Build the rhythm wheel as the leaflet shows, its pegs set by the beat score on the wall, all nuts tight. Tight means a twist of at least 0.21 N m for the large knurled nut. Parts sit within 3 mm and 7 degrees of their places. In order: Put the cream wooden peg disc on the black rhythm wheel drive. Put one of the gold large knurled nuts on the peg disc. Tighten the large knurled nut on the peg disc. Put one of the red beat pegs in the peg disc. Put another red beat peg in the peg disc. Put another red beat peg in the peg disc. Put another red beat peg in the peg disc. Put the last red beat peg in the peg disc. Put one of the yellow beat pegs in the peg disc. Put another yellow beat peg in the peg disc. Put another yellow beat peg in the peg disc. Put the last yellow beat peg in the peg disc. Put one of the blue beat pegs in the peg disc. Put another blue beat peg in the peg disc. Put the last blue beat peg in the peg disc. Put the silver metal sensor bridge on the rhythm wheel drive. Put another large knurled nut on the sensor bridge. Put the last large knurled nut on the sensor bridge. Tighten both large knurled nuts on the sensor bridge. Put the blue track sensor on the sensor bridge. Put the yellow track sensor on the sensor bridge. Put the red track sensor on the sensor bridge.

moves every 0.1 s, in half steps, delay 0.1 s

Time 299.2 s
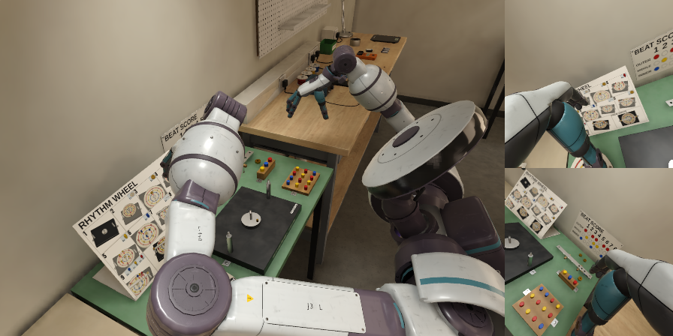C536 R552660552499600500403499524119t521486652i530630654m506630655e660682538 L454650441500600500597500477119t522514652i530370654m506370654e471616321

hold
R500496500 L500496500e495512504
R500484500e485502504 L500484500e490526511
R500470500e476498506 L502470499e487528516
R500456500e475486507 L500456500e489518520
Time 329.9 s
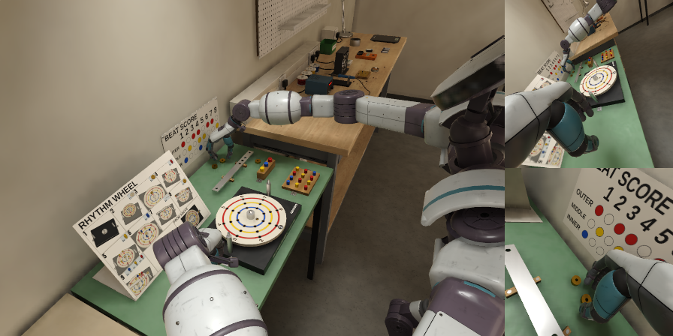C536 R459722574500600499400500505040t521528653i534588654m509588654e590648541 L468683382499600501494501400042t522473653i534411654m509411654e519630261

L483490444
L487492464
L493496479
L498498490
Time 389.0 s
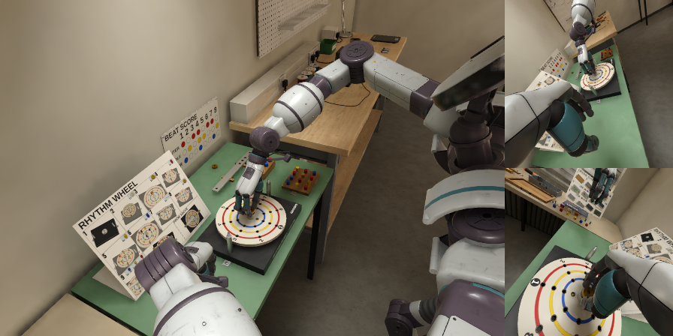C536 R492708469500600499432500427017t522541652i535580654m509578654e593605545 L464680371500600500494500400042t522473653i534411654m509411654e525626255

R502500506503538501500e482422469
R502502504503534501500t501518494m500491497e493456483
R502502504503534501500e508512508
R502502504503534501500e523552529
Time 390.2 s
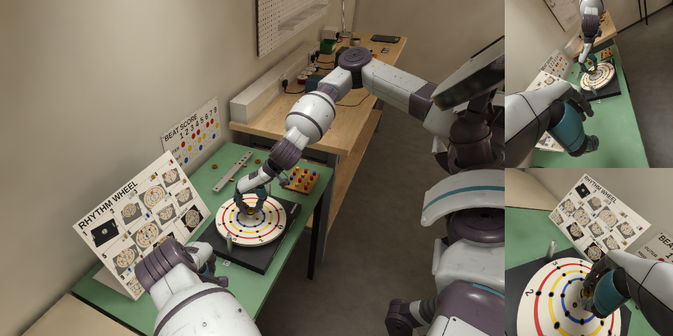C536 R492708468500600499402500520017t522541652i533580655m509577654e590613545 L464680371500600500494500400042t522473653i534411654m509411654e525627255

R499498498504600498500i499490497m500494498
R499498498504600498500e409510430
R499498498504600498500t500518494i498490497m500493497e415508430
R497496499504598500500
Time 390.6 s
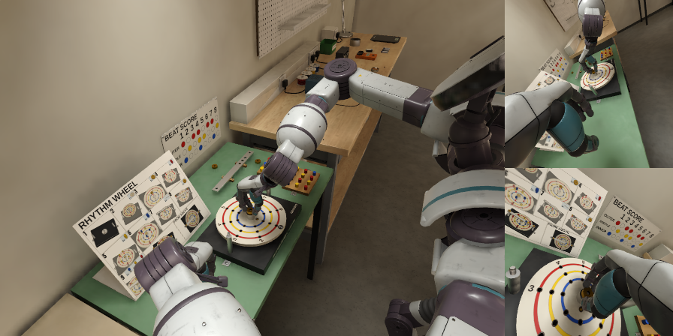C536 R492708467500600498439501579018t521540653i534579654m509577654e575618535 L464680371500600500494500400042t522473653i534411654m509411654e525627255

R499498498504586498500e436512438
R500498500504552498500t504513497i499495499m499494498
R500496500504520498500
Rt505513497
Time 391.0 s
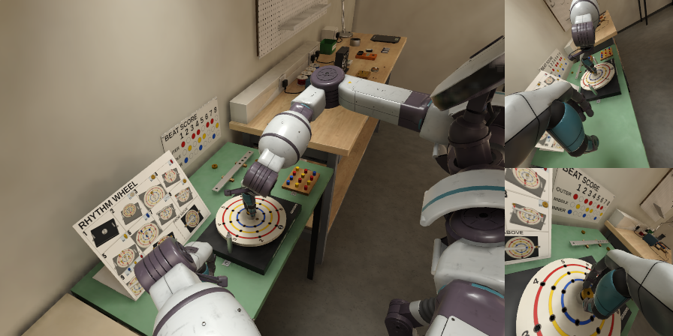C536 R492708467499600499491501600018t518539652i534577654m509578654e563620524 L464681371500600500494500400042t522473653i534411654m509411654e525627255

Rt505515496i499494498m500493497
Rt503510497i499496498m500496498
Rt500502500i500499500m500499500
Rt499500500i500501500m500501500
Rt500499500m500501500
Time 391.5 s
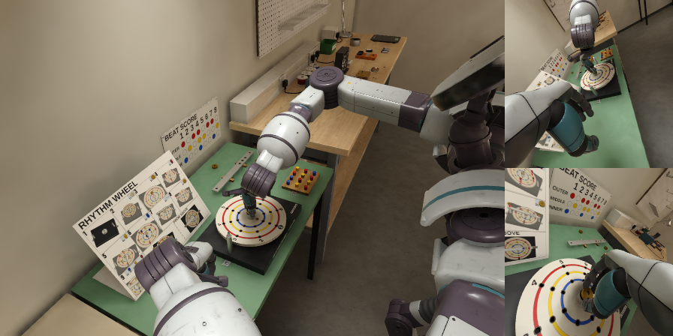C536 R492708467500600500492500600019t519539653i534578654m509578654e563620523 L464680371500600500494500400042t522473653i534411654m509411654e525627255

Ri500501500m500502500
Rt500499499i500501500m500502500
Rt500497499i500504500m500504500
Rt501492500i500507500m500506500
Rt502493501
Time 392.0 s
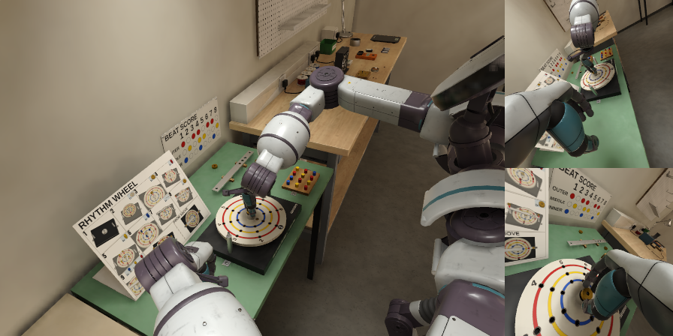C536 R492708467500600500492500600024t518536652i534580654m509581654e563620523 L464680371500600500494500400042t522473653i534411654m509411654e525627255

Ri499503500
Rt502499500
hold
R500500500499488498500t501500500
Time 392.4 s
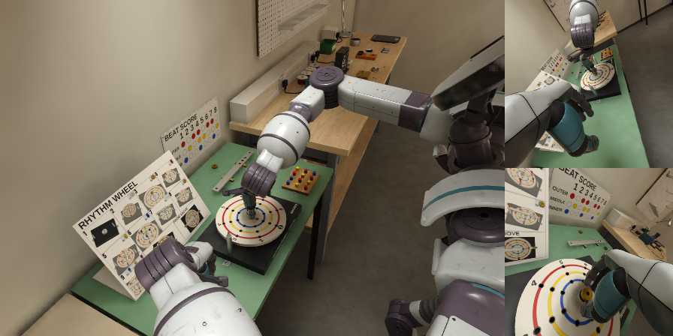C536 R492708467500600500492500600036t521530653i533586654m509586655e563620523 L464680371500600500494500400042t522473653i534411654m509411654e525627255

R501502502499456498500e523478523
R503502503500426500500
R506500504498410501500e561464556
R506500504498406501500e569462560
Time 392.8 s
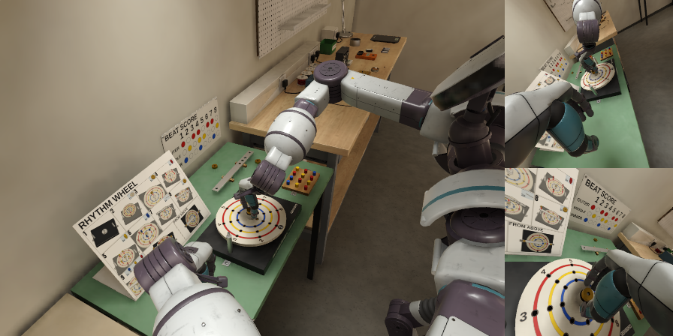C536 R492708467500600501458500591036t521530653i533586654m509586655e567617527 L464680371500600500494500400042t522473653i534411654m509411654e525627255

R503498503498404501500
R501500502497404499500e579478557
R500500504497406499500
R500500504496406500500e578478549
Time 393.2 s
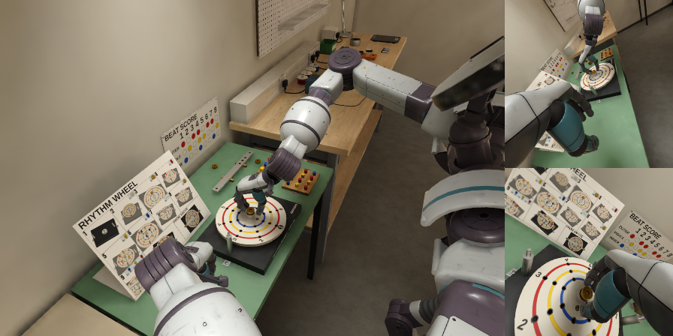C536 R492708468501600501411500545036t521530653i533586654m509586655e580610538 L464680371500600500494500400042t522473653i534411654m509411654e525627255

R502502506496408500500e563472536
R500498504496412500500 Le498494501
R499498503496424500500
R499498503496436500500e506446493
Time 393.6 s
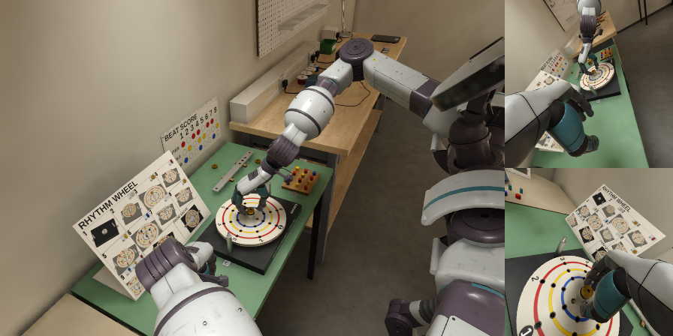C536 R493708468501600502401501484036t521530653i533586654m509586655e592604544 L464680371500600500494500400042t522473653i534411654m509411654e525627255

R501504502496442500500e483422470 Le500498500
R498498501497450499500
R496498502497460499500
R496496500497466499500e503518507
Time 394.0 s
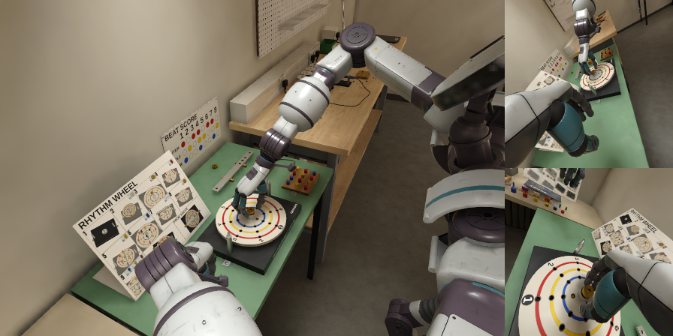C536 R492708469500600501415500448036t521530653i533586654m509586655e590590540 L464681371500600500494500400042t522473653i534411654m509411654e525626255

R498500501497468499500e521572534
R501502502499468498500e526596539
R499500503500464500500e526600535
R499502498497454499500
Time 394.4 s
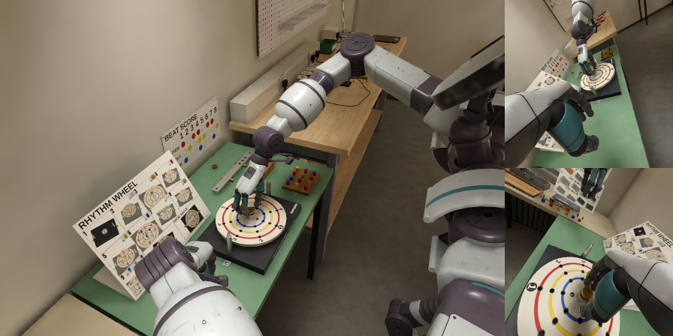C536 R492707469500600501429500430036t521530653i533586654m509586655e592599544 L464680371499600500494500400042t522473653i534411654m509411654e525626255

R495498498497444499500
R495500498497434499500
R496500500500422500500e461566480
R497500499500420500500
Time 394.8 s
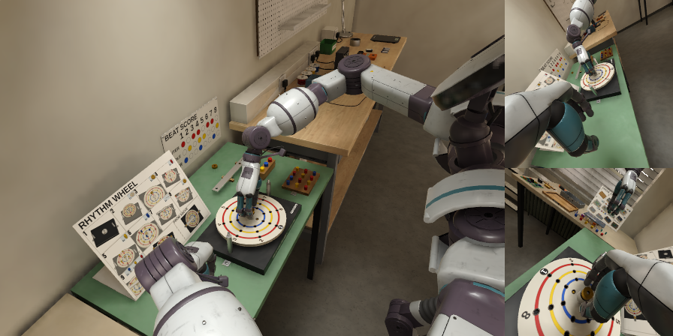C536 R492708469500600500463500407036t521530653i533586654m509586655e592618546 L464680371500600500494500400042t522473653i534411654m509411654e525626255

R497500497499448498500
R497500499499480498500
R500500500
hold
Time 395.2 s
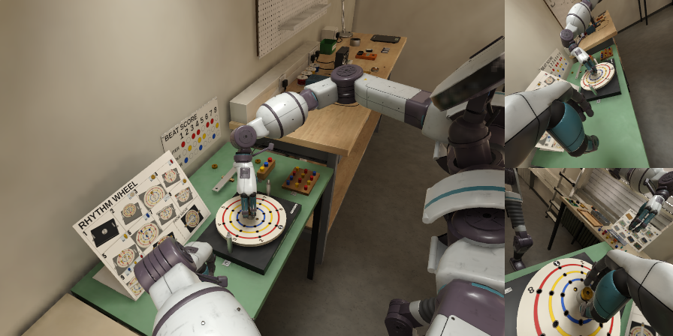C536 R491707469500600499493499400036t521530653i533586654m509586655e586626542 L464680371500600500494500400042t522473653i534411654m509411654e525626255

hold
hold
hold
hold
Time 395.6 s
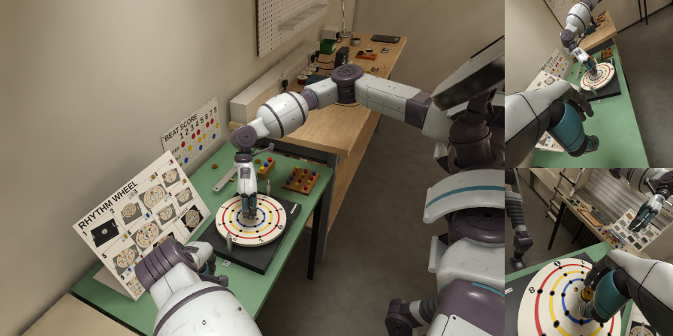C536 R491708469500600499493499400036t521530653i533586654m509586655e586626542 L464680371500600500494500400042t522473653i534411654m509411654e525626255

R499502498
hold
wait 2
Rt500502500m500498500
Rt500505500i500496500m500495500
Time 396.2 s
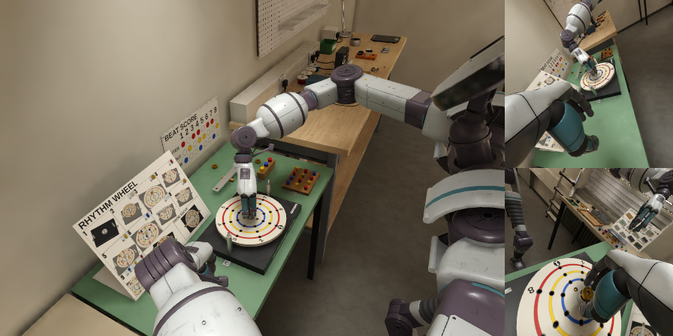C536 R491708469500600499493499400036t521530653i533586654m509586655e585626542 L464680371500600500494500400042t522473653i534411654m509411654e525626255

hold
Rt500504500i500496500m500495500
Rt500504500i500496500m500495500
Ri500496500m500495500
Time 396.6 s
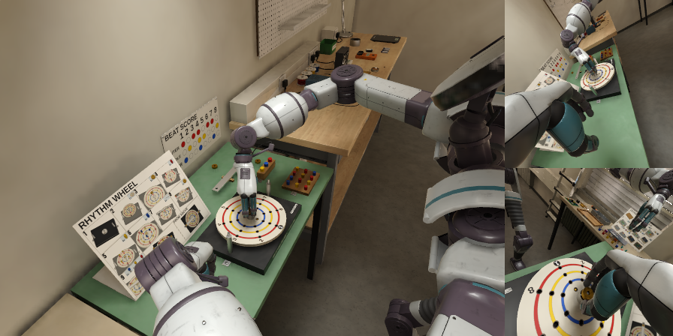C536 R491708469500600499493499400027t521534653i533582654m509581655e585626542 L464680371500600500494500400042t522473653i534411654m509411654e525626255

Rt500504500i500496500m500495500
Rt500504500i500501500m500500499
Rt500504500
Rt501510497i499495498m500494497
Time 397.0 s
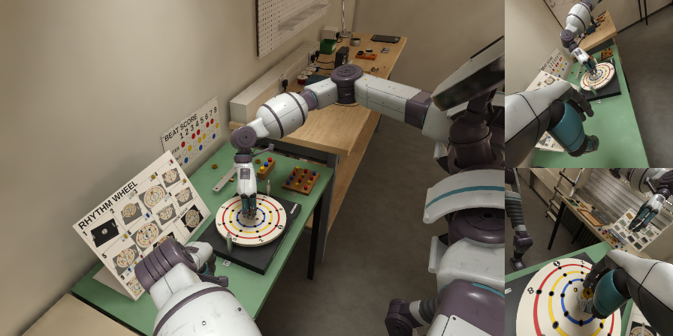C536 R491708468500600499493499400020t521538653i533580655m509577655e585626542 L464680371500600500494500400042t522473653i534411654m509411654e525626255

Rt502520493i499487497m500487496
Rt503528489i498482495m499483494
R500500500502502499500i498484495
R500502500502516499500t503528489m499485494e509486507
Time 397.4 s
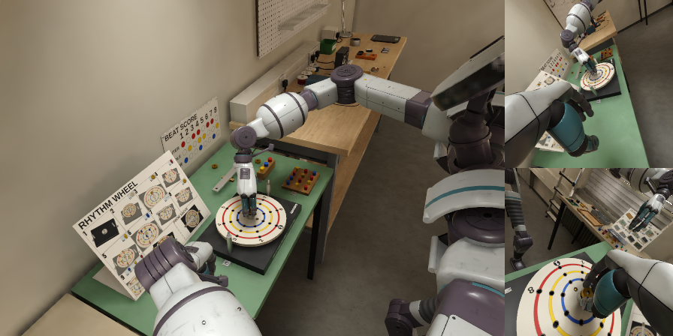C536 R491708469500600499493499400016t522540653i534578654m509575654e585626542 L464680371500600500494500400042t522473653i534411654m509411654e525626255

R500502500500530500500t503528489
R501502502500538500500t503526491i498487496m500488495
R501502502500540500500t504528489i497485495m499486494e526476515
R501504502501540502500
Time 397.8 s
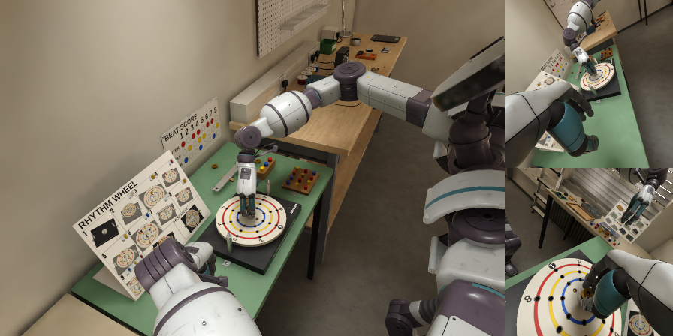C536 R491708469500600500476500403015t520541653i534577654m509575654e588623544 L464680371500600500494500400042t522473653i534411654m509411654e525626255

R501506502501540502500t505529489
R501506502501540502500e514464507
R499506503500540500500
R499508503500540500500
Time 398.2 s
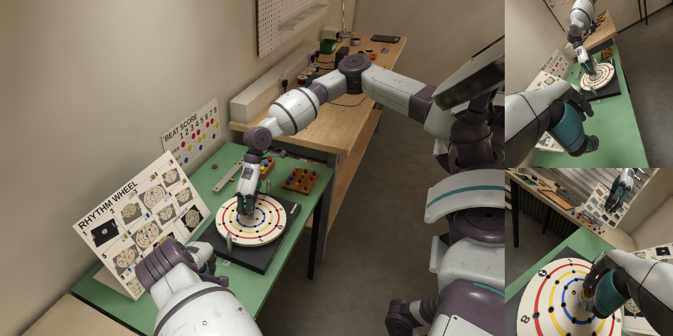C536 R491708468500600500450500413015t518541652i534577654m508575654e593617546 L464680371500600500494500400042t522473653i534411654m509411654e525626255

R498508505502542499500t509528489e499442494
R499510507503542501500e495432489
R497510508503542501500t513528490i497487496m499484493e493446488
R499510507502542499500e500470496
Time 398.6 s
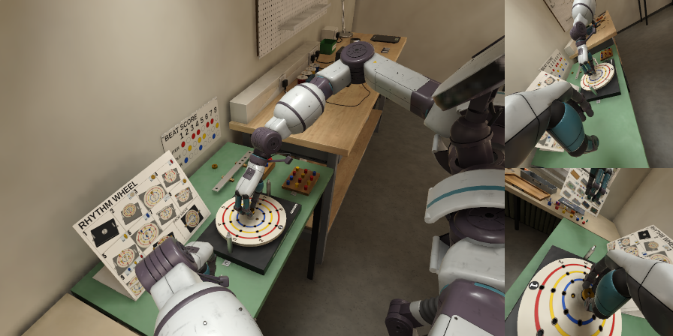C536 R492708468500600500428500430015t515541652i534576654m509576654e593606545 L464680371499600500494500400042t522473653i534411654m509411654e525626255

R501510506501542497500e503500501
R503508501500540500500t513527490i497483494m500491496e511528510
R502508499503540501500
R502506499503542501500t515526490
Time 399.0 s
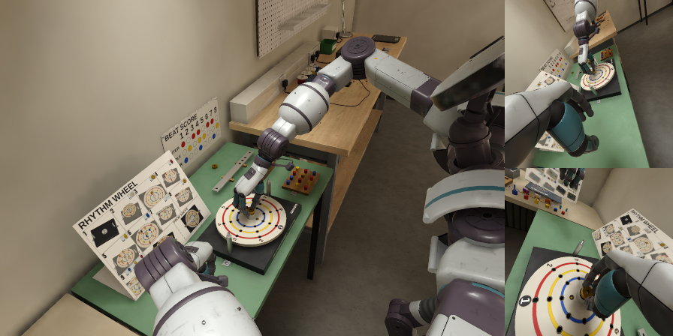C536 R491708469500600499412500452010t515543651i535578655m508570652e594604546 L464680371500600500494500400042t522473653i534411654m509411654e525626255

R500506500503542501500
R500506500500542500500
R499506498500538500500t517526490i495482493
R499502498503526501500
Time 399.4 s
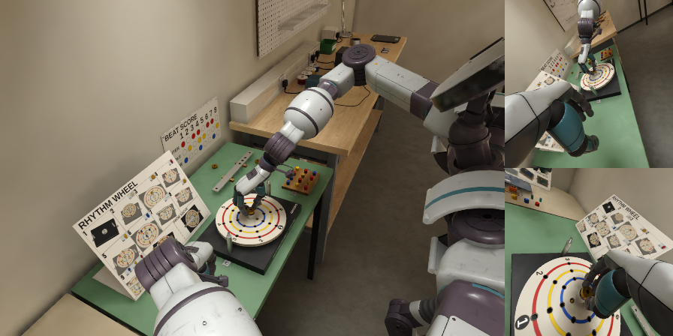C536 R492708469500600499402500478010t515544651i535578655m508571653e596611548 L464680371500600500494500400042t522473653i534411654m509411654e525626255

R499498498503512501500t518526490
hold
Rt520527490i496481493
R497498499
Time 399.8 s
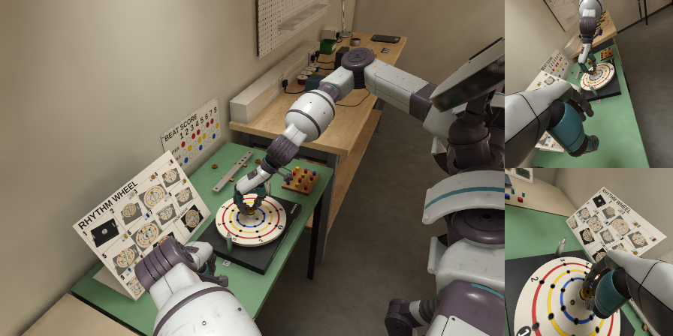C536 R492708469500600500401500489011t514543651i534578654m508571653e595613548 L464680371500600500494500400042t522473653i534411654m509411654e525627255

hold
Rt514521493i497485495m500494498
Rt505507498i499495498m500498499
Rt499500500i500501500m500501500
R499498498t500499500
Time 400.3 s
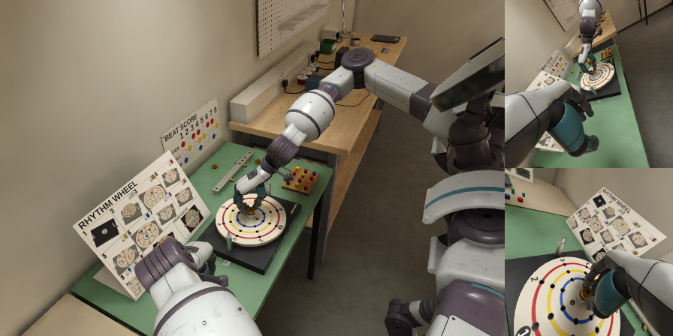C536 R492708469500600500401500489011t515543651i535578655m508571653e595613548 L464680371500600500494500400042t522473653i534411654m509411654e525626255

Ri499501500m500501500
Rt502500500i500501500m500501500
Rt502498500i500503500m500503500
Rt504492500i500507500m500510500
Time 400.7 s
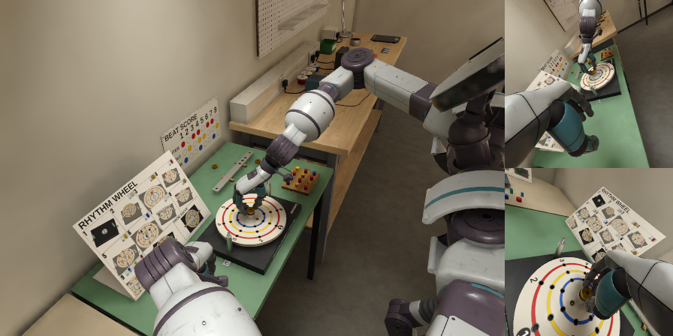C536 R492708469500600500401500490016t513540652i535581655m508572653e595613547 L464680371500600500494500400042t522473653i534411654m509411654e525626255

Rt507487501i499510500m501515501
Rt508485501
Rt504493501i499503500
Ri500499500
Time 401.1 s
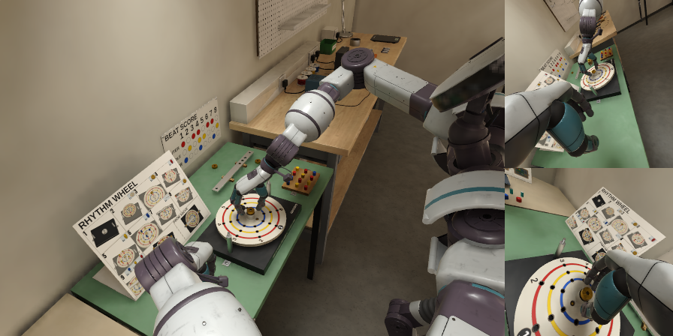C536 R492708468500600500401500490041t521527653i534590655m509587654e595613547 L464680371500600500494500400042t522473653i534411654m509411654e525626255

Rt500502501i500498500
hold
R500498500t500501500
R500490500
R500482500e502480499
R500472500
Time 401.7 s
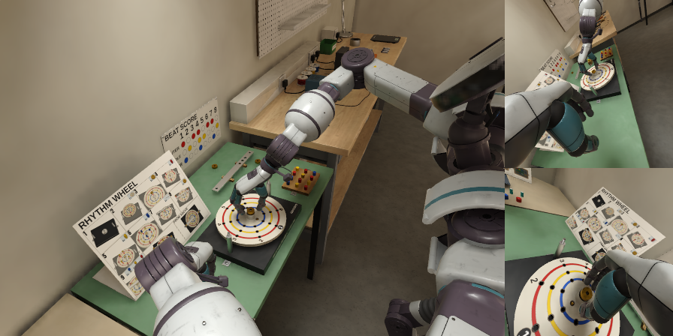C536 R492707468500600500401500490040t521528653i534588655m509588654e595613548 L464680371500600500494500400042t522473653i534411654m509411654e525627255

R500464500
R501462502
R501464502
R498478501
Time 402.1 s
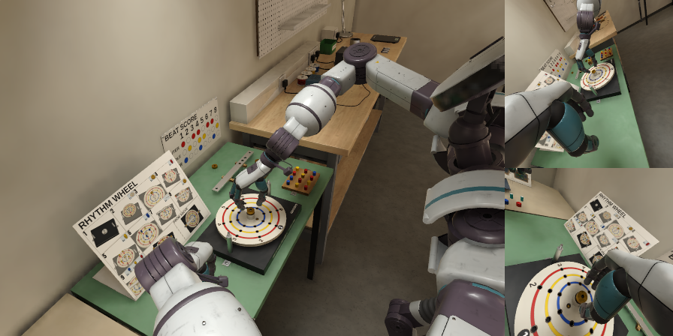C536 R492701468500600500401500490040t521528653i534588655m509588654e596608548 L464680371500600500494500400042t522473653i534411654m509411654e525626255

hold
hold
hold
hold
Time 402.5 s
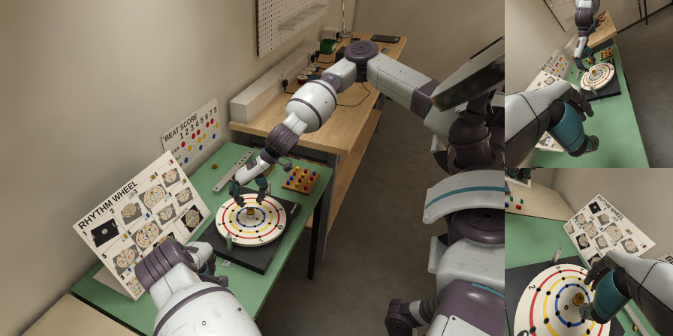C536 R491698469500600500401500490040t521528653i534588655m509588654e597607548 L464680371500600500494500400042t522473653i534411654m509411654e525626255

Rt500496501i499506501m500496498
Rt500483503i496519503m498480484
Rt500469501i494528501m498469463
Rt500466498i493533497m500472452
Rt500474496i493523495m501487461
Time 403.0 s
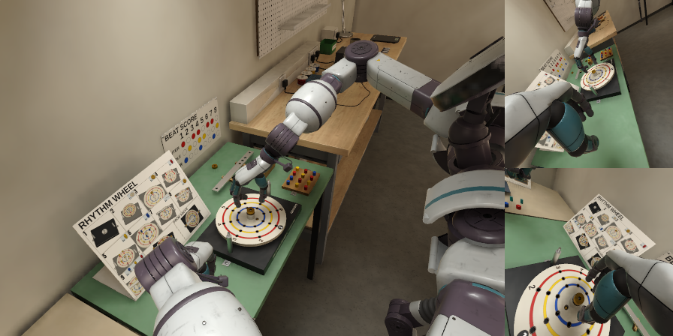C536 R492698469500600500401500490055t521512656i530606657m507568637e597607548 L464680371500600500494500400042t522473653i534411654m509411654e525626255

Ri493513497m501497476
Rm501499489
Ri498501500m500500494
hold
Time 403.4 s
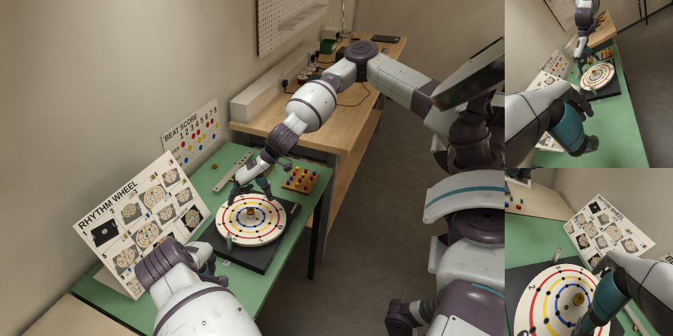C536 R492698469500600500401500490085t521487652i522629653m508554596e597607548 L464680371500600500494500400042t522473653i534411654m509411654e525626255

hold
R503494503t500508501i500490502
R508486508t500511502i500489502
R518480521t500513501i500490501e525480509
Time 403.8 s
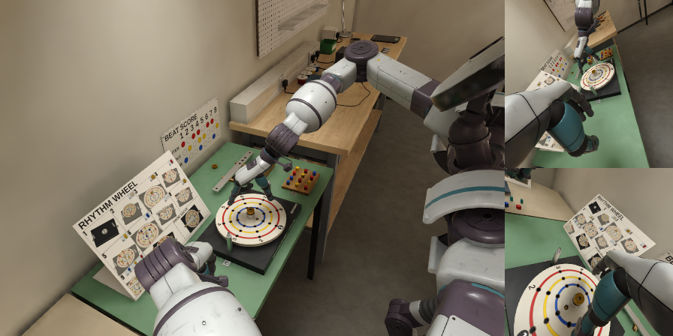C536 R492698469500600500401500490083t521488652i522627654m508555593e597607548 L464680371500600500494500400042t522473653i534411654m509411654e525626255

R530480535503500501500t500512500i500493500
R546480552507498501500t500510500i500492500
R558486564510496502500t500510500i500490500
R567490576511496504500t500510500i500489500e597494534
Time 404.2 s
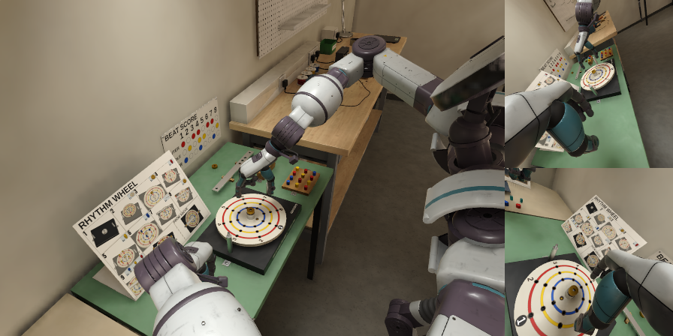C536 R497694475499600502401499489060t521504653i522614655m508555593e605604551 L464681371500600500494500400042t522473653i534411654m509411654e525626255

R572496582511496506500t500511500i500489500e607500532
R574500586513496505500t500510500i500489500e613508530
R576506585513496505500t500510500i500489500e615516524
R576512585513496505500t500509500i500489500e617518519
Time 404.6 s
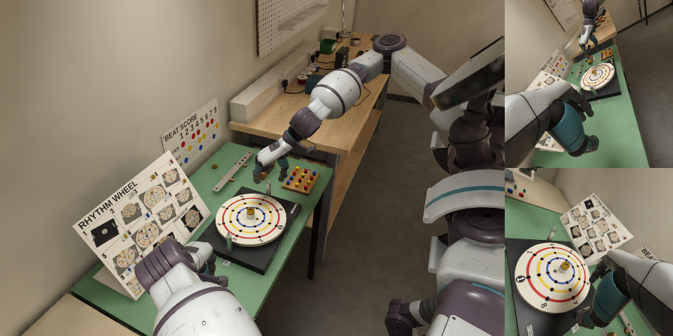C536 R512692492494599510401496486041t521516653i522600655m508555593e627604558 L464680371500600500494500400042t522473653i534411654m509411654e525626255

R575518583513496505500t500509500i501489500e617524513
R573526584513496505500t500509500i501489500e616530507
R572532582513496505500t500509500i501493500
R568540577513496505500t500509500i500495500e614552497 Le500498500
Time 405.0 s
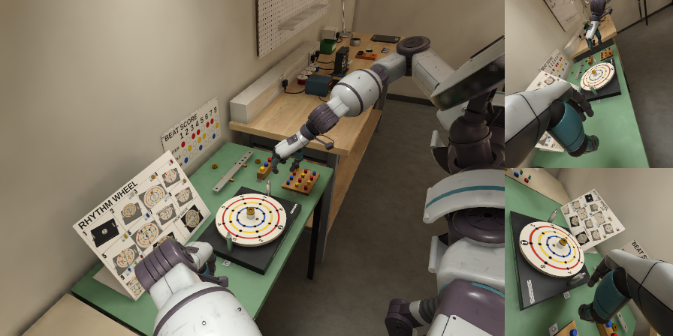C536 R527696510489598519402493483024t521527653i523587655m508554593e652609561 L464681371500600500494500400042t522473653i534411654m509411654e525626255

R566550572511496506500t500504500i500496500
R556562563511496506500t500504500
R543564549509498505500t500506498i501492498m500500499
R526562530506498504500t500501500i500499500m501500500
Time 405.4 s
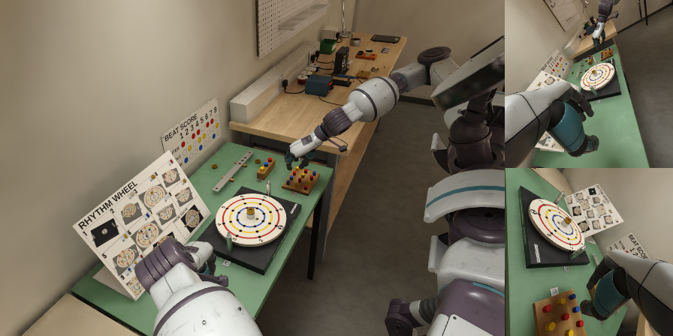C536 R540705525484595527403490479014t521534654i523581655m508554593e673619559 L464680371499600500494500400042t522473653i534411654m509411654e525626255

R513552514t500501500
R505538507503500501500t500498501m500500501
R501522502
R500510500
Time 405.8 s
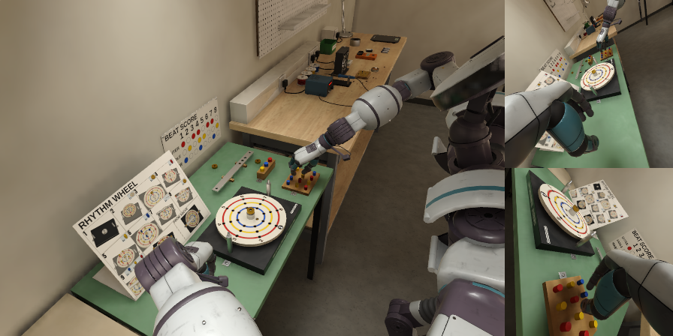C536 R544716529482594530403489478011t521536653i523580655m509554593e676623558 L464680371500600500494500400042t522473653i534411654m509411654e525626255

hold
hold
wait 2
R506514498
R508526494
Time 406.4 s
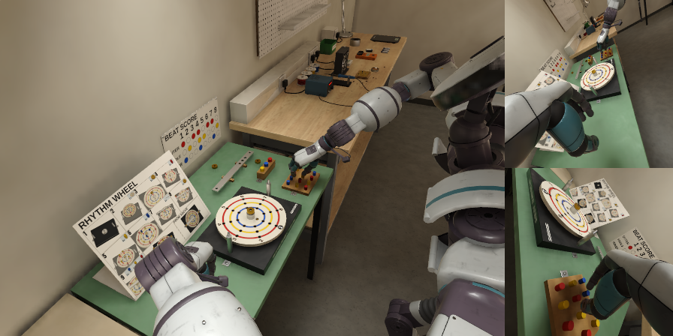C536 R544717529482594530403489478011t521535653i523580655m508554593e676623558 L464680371500600500494500400042t522473653i534411654m509411654e525626255

R507532495e490504502
R502526499
R500516500
R500508500
